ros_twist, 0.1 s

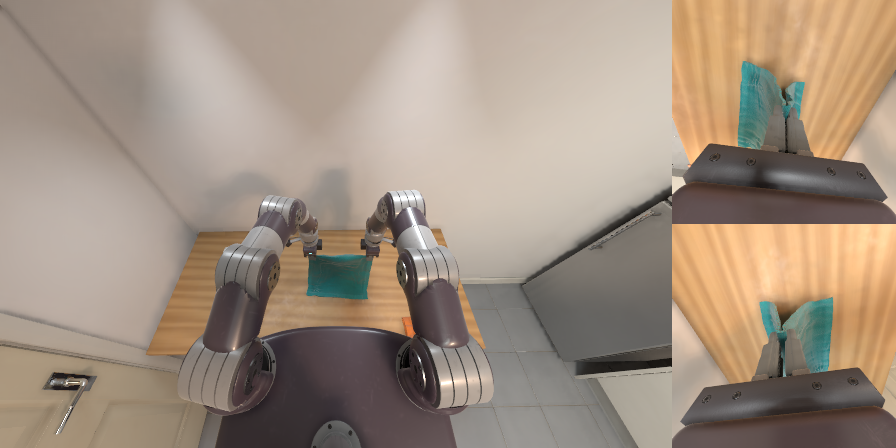R 512 -147 985, 0 0 -100, -100 2 0, 11. L 512 102 986, 0 0 -100, 100 -2 0, 7. Base. Head 0 52. Camera 20 0 1847, 61 0 -79, 0 -100 0

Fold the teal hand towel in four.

right_twist: {linear: {x: 0.059, y: -0.018, z: 0.079}, angular: {x: 0.01, y: 0.08, z: 0.09}}
right_gripper: {position: 0.006}
left_twist: {linear: {x: 0.054, y: -0.016, z: 0.086}, angular: {x: 0.00, y: 0.00, z: 0.00}}
left_gripper: {position: 0.005}
cmd_vel: {linear: {x: 0.000, y: 0.000}, angular: {z: 0.00}}
head: {pan: 0.00, tilt: 0.00}
